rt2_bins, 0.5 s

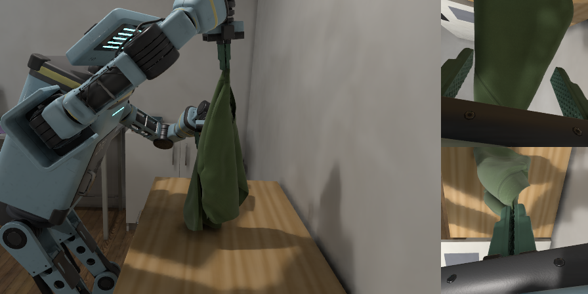R 492 -122 1346, 12 12 -98, 94 30 15, 3. L 479 64 1051, 7 -88 -48, 100 8 0, 91. Base. Camera 407 -1129 1370, 8 96 -26, 100 -7 6

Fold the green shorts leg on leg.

0 132 126 129 103 105 169 243 128 128 128 128 128 128 44 128 128 128
